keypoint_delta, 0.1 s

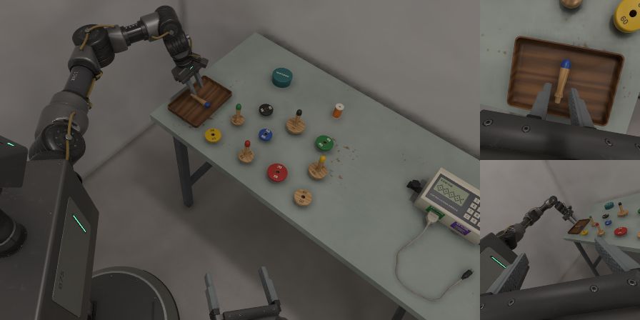R 34 774 220, -26 12 96, 92 32 21, 110. L -107 1046 994, 29 95 -7, -63 13 -77, 29. Camera 1120, 4 84 54, 100 -5 0

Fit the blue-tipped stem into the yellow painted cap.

R500500500 L500501500500499501500499501
